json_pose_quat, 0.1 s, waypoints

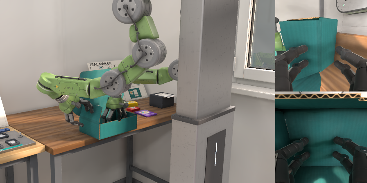R 409 -31 819, 6 1 -100, 4 100 1, 52, tips 19 -34 147, 18 34 147, -18 34 147, -18 -34 147. L 416 153 898, -1 -71 -70, 7 70 -71, 59, tips 18 38 147, 18 -37 146, -18 -37 147, -18 38 146. Base. Camera -719 1044 1324, 66 -73 -21, -74 -67 2
{"right": {"position": [0.409, -0.031, 0.819], "rotation": [0.032, 0.020, 0.999, 0.004], "gripper": 0.052, "thumb": [0.019, -0.034, 0.147], "index": [0.018, 0.034, 0.147], "middle": [-0.018, 0.034, 0.147], "ring": [-0.018, -0.034, 0.147]}, "left": {"position": [0.416, 0.153, 0.898], "rotation": [0.006, 0.033, 0.923, -0.384], "gripper": 0.059, "thumb": [0.018, 0.038, 0.147], "index": [0.018, -0.037, 0.146], "middle": [-0.018, -0.037, 0.147], "ring": [-0.018, 0.038, 0.146]}, "base": [0.000, 0.000, 0.000]}

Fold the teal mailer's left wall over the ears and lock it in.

{"right": {"position": [0.407, -0.031, 0.806], "rotation": [0.036, 0.021, 0.999, 0.004], "gripper": 0.073, "thumb": [0.017, -0.036, 0.148], "index": [0.018, 0.052, 0.148], "ring": [-0.018, -0.035, 0.147]}, "left": {"position": [0.414, 0.131, 0.889], "rotation": [0.027, 0.036, 0.919, -0.391], "gripper": 0.060, "index": [0.018, -0.039, 0.147], "middle": [-0.018, -0.039, 0.147], "ring": [-0.018, 0.039, 0.146]}}
